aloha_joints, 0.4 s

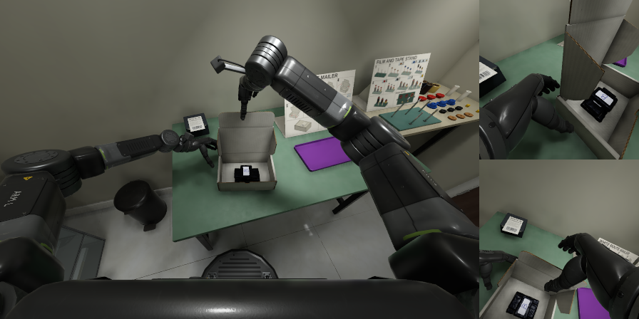R joints 77 17 -60 92 43 -90 61, 560 -10 320, 6 14 -99, 100 3 7, 86, tips 15 -4 125, 21 97 126, 4 97 126, -12 98 122, -27 96 107. L joints 70 41 -98 76 131 -26 -10, 529 101 80, -25 -59 -77, -92 39 0, 89, tips 15 5 125, 21 -98 125, 4 -99 125, -13 -99 121, -27 -96 107. Torso joints 359. Base. Head 0 52. Camera 72 1 644, 62 0 -79, 0 -100 0
[1.230, 0.708, -1.715, 1.319, 2.288, -0.445, -0.180, 0.92, 0.015, 0.005, 0.125, 0.021, -0.098, 0.125, 0.004, -0.099, 0.125, -0.013, -0.099, 0.121, -0.027, -0.096, 0.107, 1.349, 0.304, -1.052, 1.612, 0.755, -1.569, 1.067, 0.89, 0.015, -0.004, 0.125, 0.021, 0.097, 0.126, 0.004, 0.097, 0.126, -0.012, 0.098, 0.122, -0.027, 0.096, 0.107, 0.359, 0.000, 0.000, 0.000, -0.001, 0.900]

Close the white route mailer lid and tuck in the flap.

[1.214, 0.701, -1.705, 1.310, 2.290, -0.450, -0.197, 0.92, 0.015, 0.005, 0.125, 0.021, -0.098, 0.126, 0.004, -0.098, 0.125, -0.013, -0.099, 0.121, -0.028, -0.099, 0.105, 1.335, 0.305, -1.059, 1.618, 0.740, -1.566, 1.081, 0.85, 0.015, -0.001, 0.125, 0.021, 0.093, 0.126, 0.004, 0.093, 0.126, -0.012, 0.094, 0.122, -0.027, 0.091, 0.109, 0.359, 0.000, 0.000, 0.000, 0.001, 0.899]
